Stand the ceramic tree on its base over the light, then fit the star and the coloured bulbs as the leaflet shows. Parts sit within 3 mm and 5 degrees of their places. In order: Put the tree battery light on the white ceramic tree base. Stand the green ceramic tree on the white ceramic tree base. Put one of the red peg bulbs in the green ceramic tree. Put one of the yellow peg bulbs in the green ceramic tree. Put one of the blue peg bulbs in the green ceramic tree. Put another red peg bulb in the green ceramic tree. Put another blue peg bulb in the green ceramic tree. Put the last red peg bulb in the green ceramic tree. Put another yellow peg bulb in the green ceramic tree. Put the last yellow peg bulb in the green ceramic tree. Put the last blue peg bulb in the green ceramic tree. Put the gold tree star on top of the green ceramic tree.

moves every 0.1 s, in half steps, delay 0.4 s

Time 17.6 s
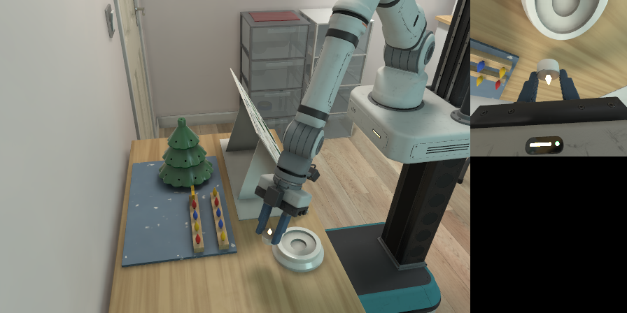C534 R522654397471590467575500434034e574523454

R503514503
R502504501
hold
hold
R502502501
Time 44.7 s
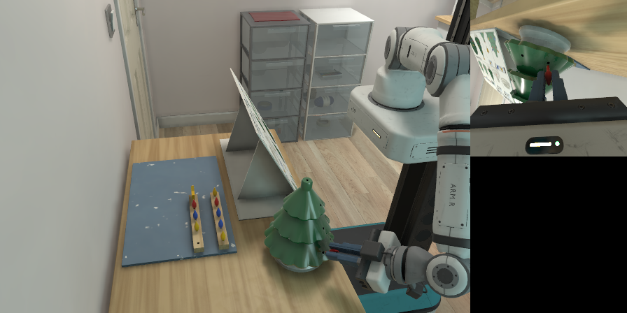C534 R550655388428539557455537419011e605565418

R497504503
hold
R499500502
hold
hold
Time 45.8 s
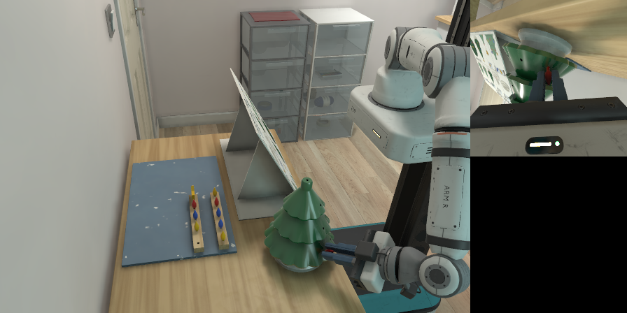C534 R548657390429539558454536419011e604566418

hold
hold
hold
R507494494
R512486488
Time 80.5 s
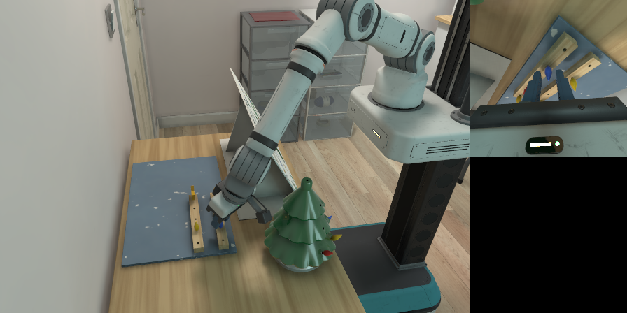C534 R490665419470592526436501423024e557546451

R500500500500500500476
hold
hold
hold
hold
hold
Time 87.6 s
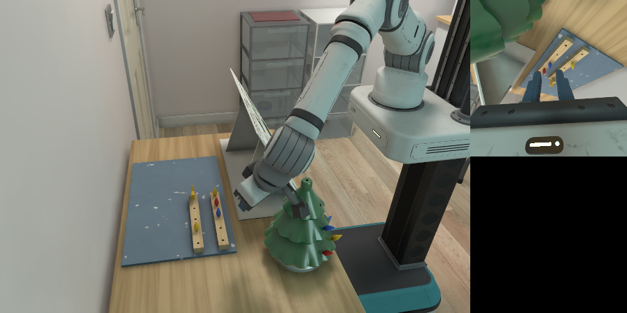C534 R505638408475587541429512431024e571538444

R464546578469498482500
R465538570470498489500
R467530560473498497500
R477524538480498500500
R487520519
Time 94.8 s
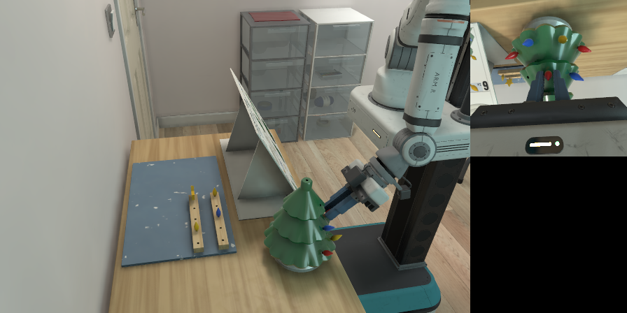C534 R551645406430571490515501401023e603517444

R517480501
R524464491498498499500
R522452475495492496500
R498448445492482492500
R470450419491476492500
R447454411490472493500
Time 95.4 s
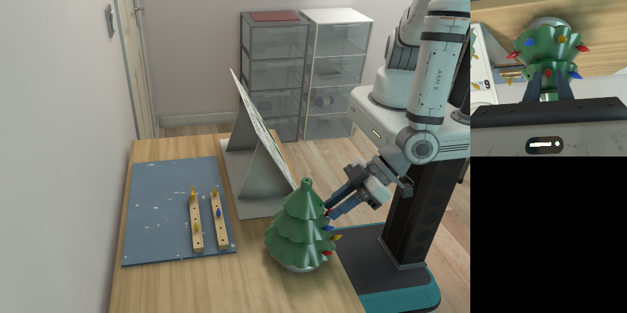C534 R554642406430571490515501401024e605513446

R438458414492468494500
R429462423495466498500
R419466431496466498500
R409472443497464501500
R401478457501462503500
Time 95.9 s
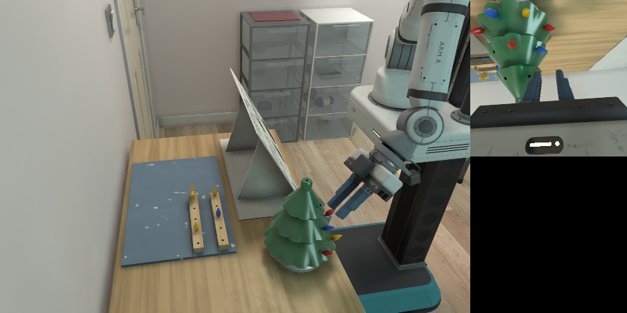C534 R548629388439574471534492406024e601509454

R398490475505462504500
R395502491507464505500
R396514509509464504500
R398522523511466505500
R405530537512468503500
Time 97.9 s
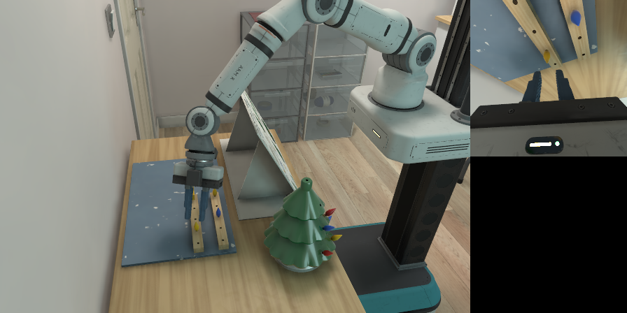C534 R476658415492589455598500482024e543544473

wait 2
R500506500
R500514500
R500524500
R500532500
R502528501
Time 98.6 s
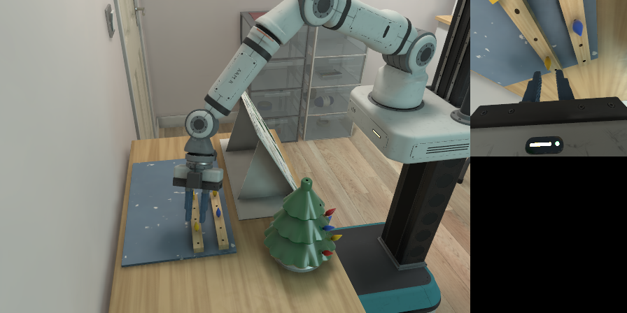C534 R476660415492589455598500482024e543545473

R500518500
R500508500
hold
hold
R502500501502500501476
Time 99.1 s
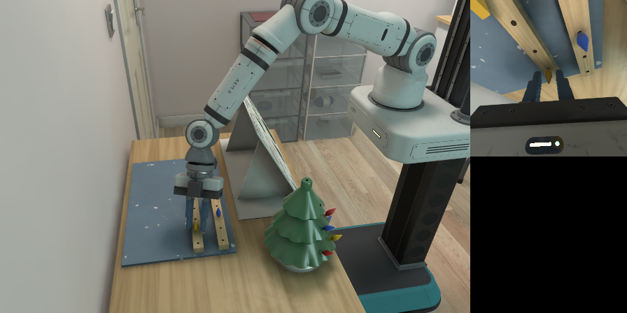C534 R476666415492589455598500482024e541549472

hold
hold
hold
hold
hold
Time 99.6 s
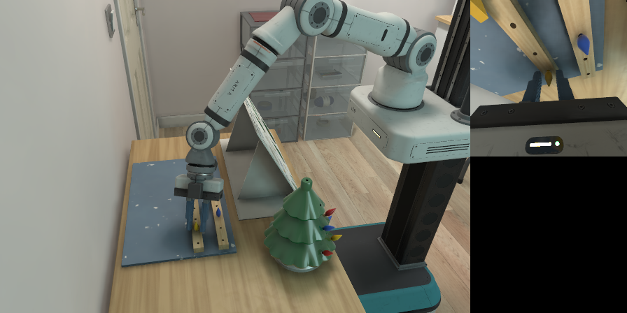C534 R476667415492589455598500482024e541550471

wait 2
R500488500
R500474500
R500452500497498501500
R499434497496496505500
R502414495494496508500
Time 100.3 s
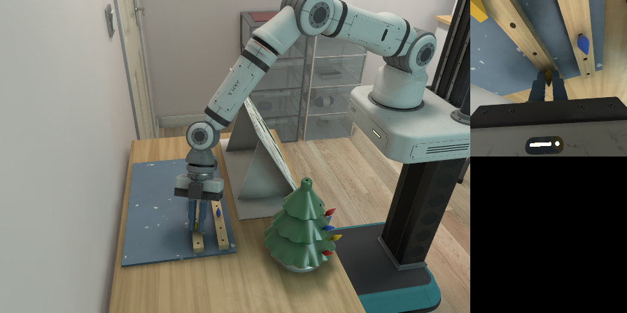C534 R476667415492589456598500482011e541549472

R508400492492494509500
R515392496492492509500
R522392499489492510500
R530396500488490512500
R540400502488488512500
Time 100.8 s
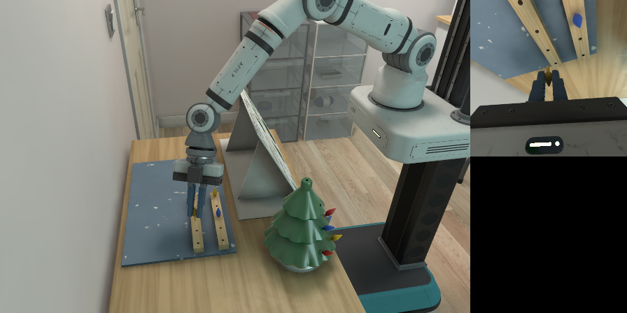C534 R476649414489587452599504485011e547535475

R554406506487486510500
R567416507487484510500
R578430510485484509500
R592446510483482508500
R600468511482480507500
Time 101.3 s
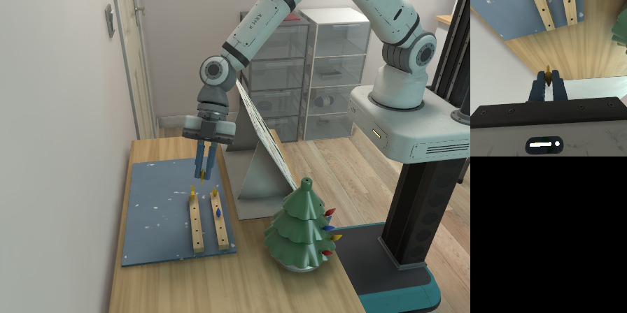C534 R483624414485581443599513492011e558518480

R605488509480480506500
R606508507480480506500
R605524505481482505500
R597536503479486504500
R589546502478490506500
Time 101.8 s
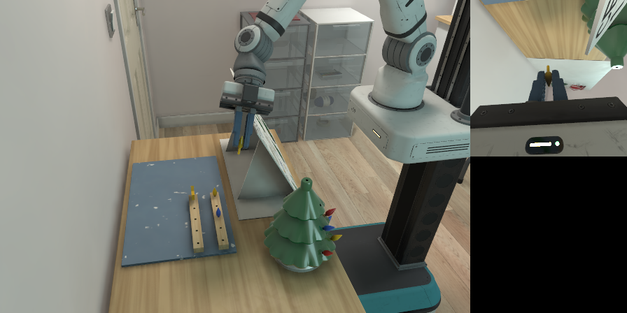C534 R506606417488570429598522505011e574502489

R580556502480494511500
R570564505482498512500
R559572506485502515500
R545580507489506519500
R533580506494508519500
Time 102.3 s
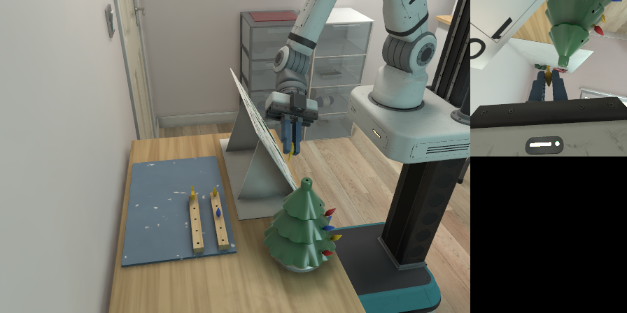C534 R535615418495552415594530513011e575502487

R520574504498508519500
R507554499501506513500
R500532496
R500514496
hold
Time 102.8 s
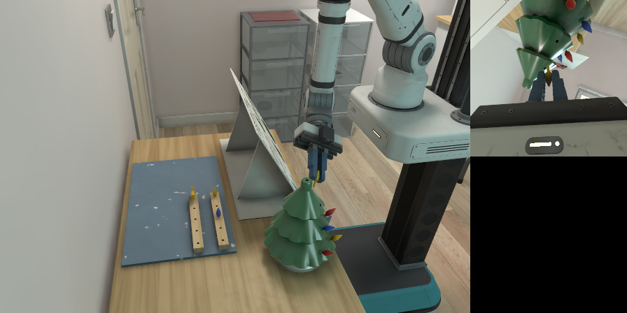C534 R548635419484541410589546505011e561520473

hold
hold
R496502498499500502500
R495506496
R496506494
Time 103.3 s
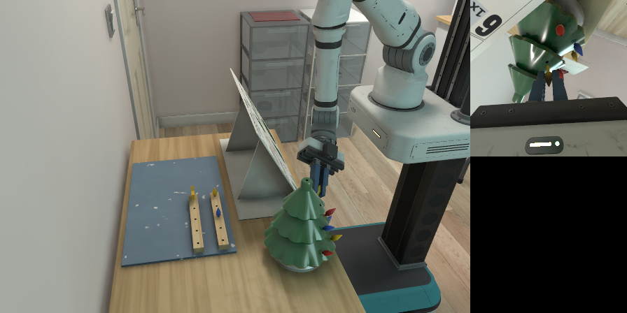C534 R549641418481540411587549503011e558524470

R496506494
R496506494
R498506495
R499502497
hold
hold
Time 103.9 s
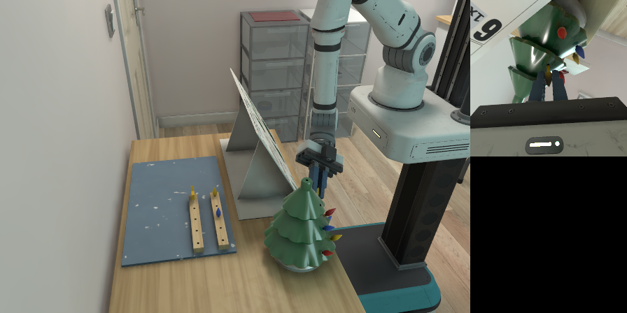C534 R547643417480540410587550503011e557526468

hold
R497504497
R496508494
R498508495
R499504497500502500513
hold
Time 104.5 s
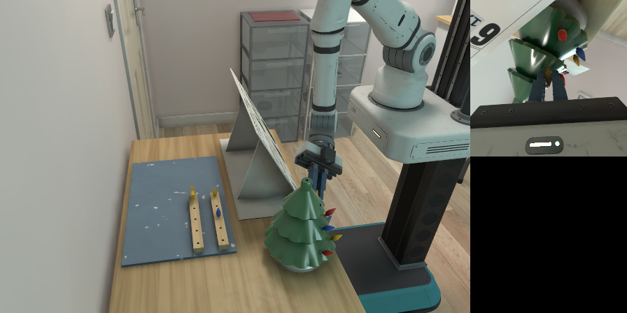C534 R547643417480540410587550503011e557527468

R500500500
hold
R500500500
hold
hold
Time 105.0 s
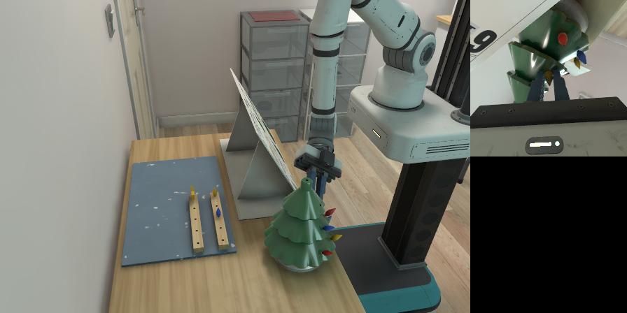C534 R546645416480540411587550502023e557528467

R503492508
R508484517
R508468526502498505500
R505454524506498511500
R485446509512498518500
R465446489517498527500
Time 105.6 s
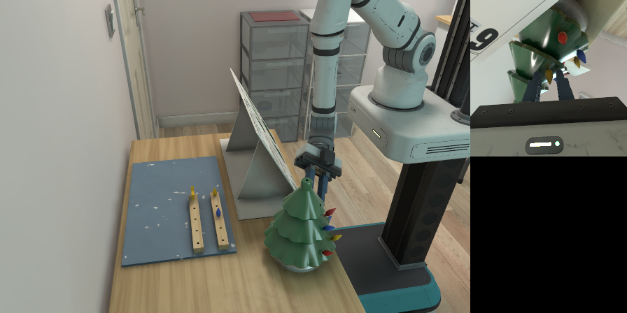C534 R547643417479540411587550502024e557526468

R446444478519500532500
R435444478519504530500
R426440480520506529500
R419438482522510529500
R413436488523514528500
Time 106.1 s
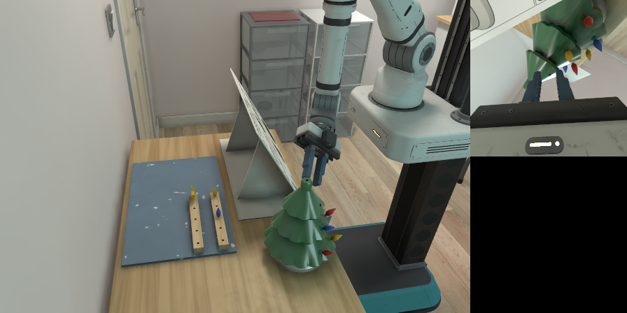C534 R541629418472545415575566511024e569511476

R411438494523516523500
R406442500523516517500
R402446509523518512500
R402456520525522507500
R404468530529522499500
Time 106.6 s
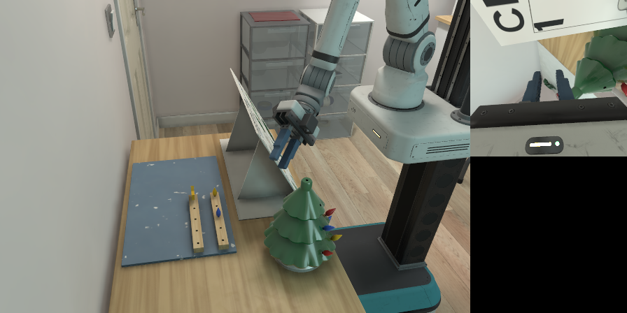C534 R518613414452552429557580520024e582500482

R412490536528520491500
R420510543525520483500
R434532545524516476500
R449548547519512471500
R461560548515508467500
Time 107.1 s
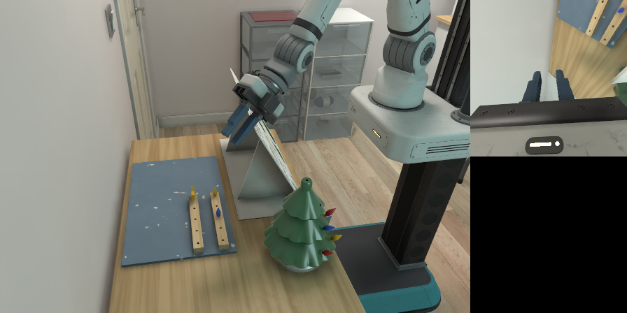C534 R494603419440563451558577528024e583498485

R475570548513504466500
R488578543509502465500
R496582540505502463500
R502586540503500464500
R509590539501500463500
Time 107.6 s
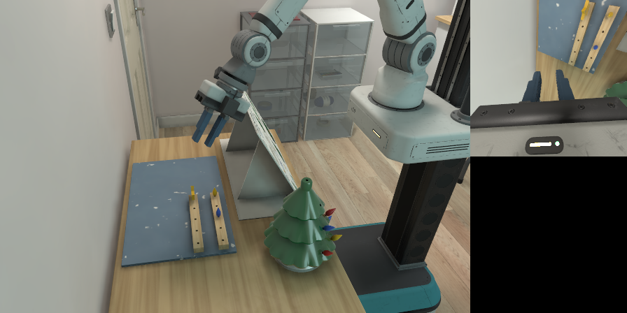C534 R479615431455585471578553533024e571506484

R519594537499500462500
R524594535496500463500
R526586531494500469500
R524574526495500476500
R517552516496500485500
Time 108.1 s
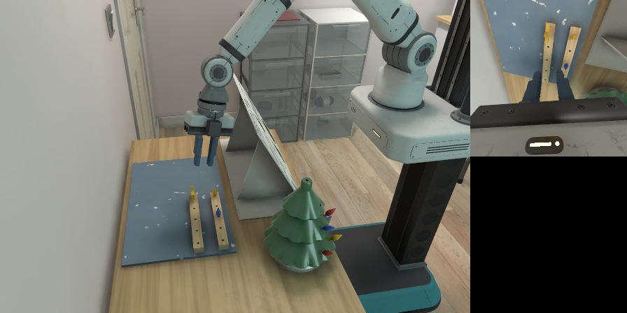C534 R481641443490596475592518534024e551523484

R509532508497500492500
R505514502
R502504501
hold
hold
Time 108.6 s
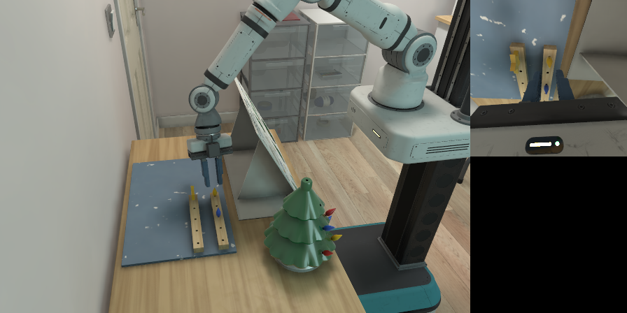C534 R486659449510595470594501534024e542535486

R500506500
R500514500
R500526500
R500532500
R502528501
R500518500
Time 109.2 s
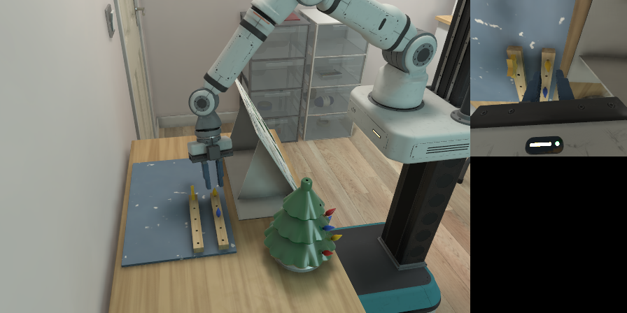C534 R486661449510595471594501534024e541537486

R500508500
hold
hold
R500498500501500498476
hold
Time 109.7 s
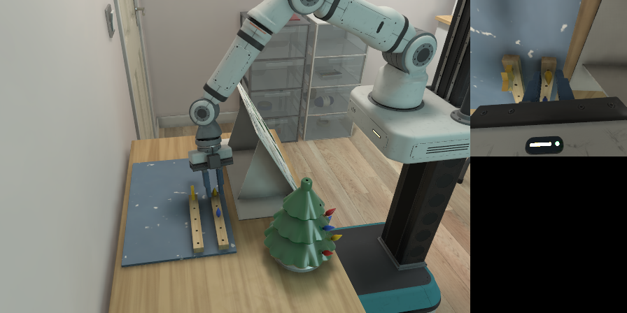C534 R486667449510595470594501534024e539541486

R500500500
hold
hold
hold
hold
hold
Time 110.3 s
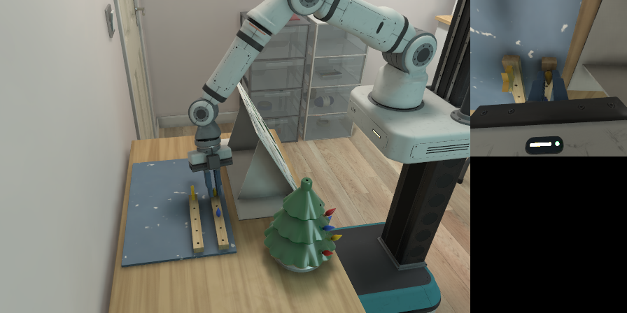C534 R486667449511595471594500534011e539541485

R502490501
R501478498
R501464487503498503500
R502454470505496504500
R506452446509496504500
R511454426515498506500
R518458414516498509500
R525460413515498511500
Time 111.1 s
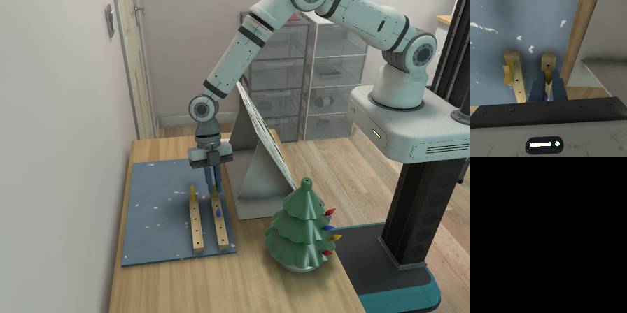C534 R486661447509596472594501534011e542537484

R529460414516500514500
R534462417515500515500
R542462420514502517500
R546462424512502516500
R554462428512504518500
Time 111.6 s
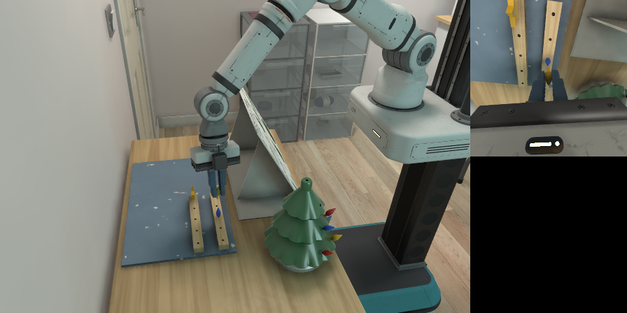C534 R490649426502599485593504537011e553531469

R558462432511504520500
R565462437510506522500
R570462446509506524500
R577466453507506525500
R582468462504506526500
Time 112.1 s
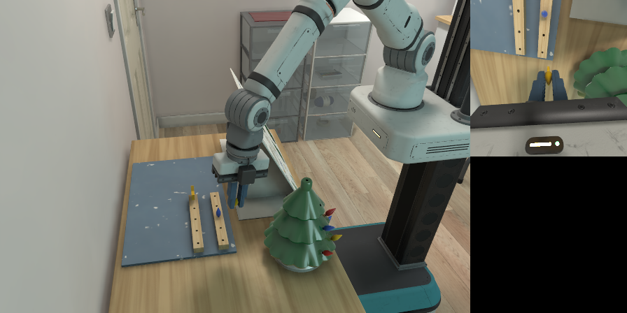C534 R501640407487599497592513536011e564526459

R588472473502504525500
R592476486502504525500
R592482499499502526500
R590490513498500525500
R577502528497498521500
